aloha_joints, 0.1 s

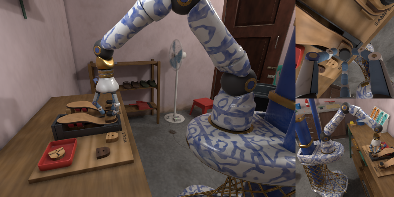R joints -18 36 -34 94 23 57 138, 550 -53 96, 0 0 -100, -94 -33 0, 43, tips 0 -30 147, 25 14 146, -25 14 146. Torso joints 478. Base. Camera 365 540 375, 3 -94 -35, -100 -3 -1
[-0.314, 0.624, -0.590, 1.639, 0.396, 0.998, 2.401, 0.30, 0.000, -0.030, 0.147, 0.025, 0.014, 0.146, -0.025, 0.014, 0.146, 0.478, 0.000, 0.000, 0.000]

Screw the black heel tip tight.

[-0.233, 0.598, -0.472, 1.637, 0.313, 0.981, 1.956, 0.35, 0.000, -0.033, 0.147, 0.028, 0.016, 0.146, -0.029, 0.016, 0.146, 0.479, 0.000, 0.000, 0.000]
